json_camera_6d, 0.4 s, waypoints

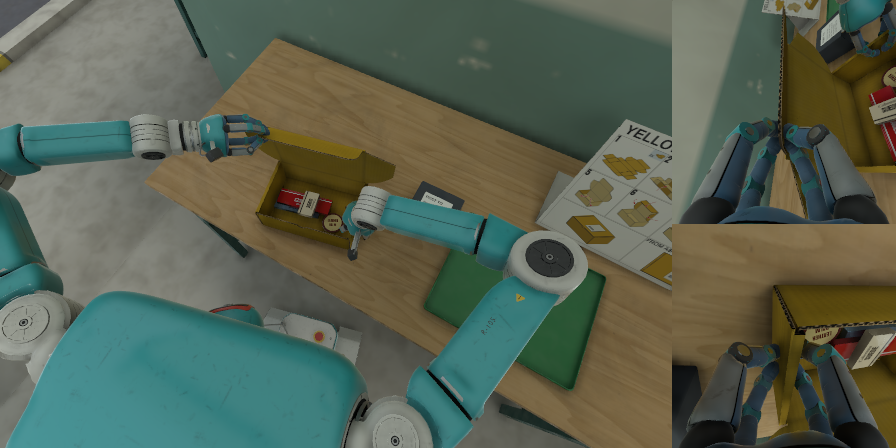R 48 -2 832, -11 13 99, -49 -87 6, 10, tips 0 -12 122, 12 0 122, 0 12 123, -15 0 123. L -155 -192 694, 93 -13 34, 17 98 -9, 0, tips 0 5 122, 9 0 122, 0 -8 122, -7 0 123. Base. Camera 1632, -4 -38 -92
{"right": {"position": [0.048, -0.002, 0.832], "rotation": [-0.867, 0.473, -0.156, -0.487, -0.871, 0.061], "gripper": 0.010, "thumb": [0.000, -0.012, 0.122], "index": [0.012, 0.000, 0.122], "middle": [0.000, 0.012, 0.123], "ring": [-0.015, 0.000, 0.123]}, "left": {"position": [-0.155, -0.192, 0.694], "rotation": [0.327, -0.140, -0.934, 0.167, 0.982, -0.088], "gripper": 0.000, "thumb": [0.000, 0.005, 0.122], "index": [0.009, 0.000, 0.122], "middle": [0.000, -0.008, 0.122], "ring": [-0.007, 0.000, 0.123]}, "base": [0.000, 0.000, 0.000]}

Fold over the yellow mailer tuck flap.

{"right": {"position": [0.048, -0.002, 0.831], "rotation": [-0.863, 0.477, -0.164, -0.491, -0.869, 0.057], "gripper": 0.000, "thumb": [-0.001, 0.005, 0.111], "index": [-0.015, 0.000, 0.102], "middle": [-0.002, -0.016, 0.101], "ring": [0.016, 0.000, 0.101]}, "left": {"position": [-0.156, -0.181, 0.706], "rotation": [0.261, 0.117, -0.958, 0.207, 0.963, 0.174], "gripper": 0.000, "thumb": [-0.001, -0.015, 0.107], "index": [-0.020, 0.000, 0.099], "middle": [-0.002, 0.019, 0.101], "ring": [0.021, 0.000, 0.101]}, "base": [0.000, 0.000, 0.000]}
